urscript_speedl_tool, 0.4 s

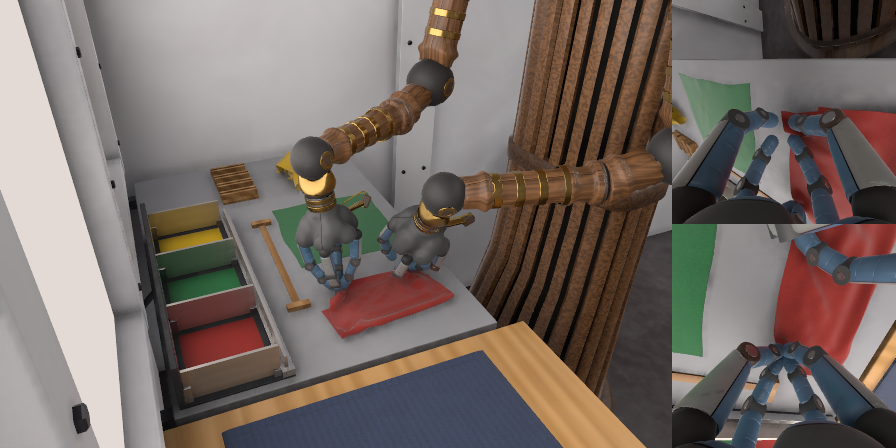R -11 757 953, 16 98 -8, -12 -6 -99, 0, tips 0 -11 179, 9 -1 181, -1 8 180, -12 1 180. L 137 769 1039, -18 87 47, 88 35 -32, 29, tips 0 23 178, 25 0 179, 0 -26 179, -22 -1 179. Base. Camera 794, -1 54 84, 100 2 0

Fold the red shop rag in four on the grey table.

speedl(in_tool([0.000, 0.000, 0.000, 0.00, 0.00, 0.00]), a=5) # right
rq_move(255) # right
set_thumb([0.000, 0.000, 0.000]) # right
set_index([0.000, 0.000, 0.000]) # right
set_middle([0.000, 0.000, 0.000]) # right
set_ring([0.000, 0.000, 0.000]) # right
speedl(in_tool([-0.009, 0.007, 0.000, 0.00, 0.00, 0.00]), a=5) # left
rq_move(236) # left
set_thumb([0.000, -0.016, 0.000]) # left
set_index([-0.016, 0.000, 0.001]) # left
set_middle([0.000, 0.016, 0.001]) # left
set_ring([0.016, 0.002, 0.000]) # left
set_base([0.000, 0.000, 0.000])
